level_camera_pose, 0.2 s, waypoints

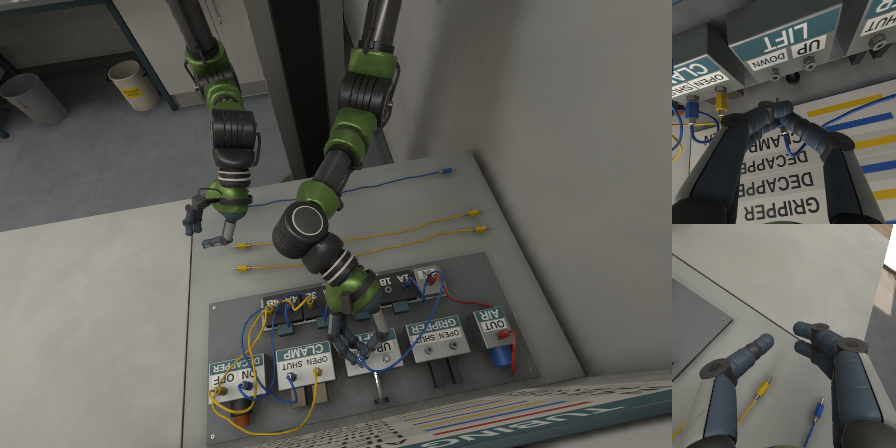R -315 581 302, -68 64 -37, -67 -32 67, 21, tips 0 -20 145, 12 18 147, -12 19 147. L 15 579 70, 12 71 -69, 96 -26 -10, 0, tips 0 4 142, 12 1 143, -12 -13 147. Base. Camera 707, -4 87 48, 100 5 0
R421645326432564463433468567021t500500500i500500500m500500500 L504645268512571431596474490000t500500500i500500500m500500500 B500500500

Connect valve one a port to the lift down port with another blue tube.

R422645326432564463433468567021t500499501 Lt500489495i500507496m500517493 B501500500
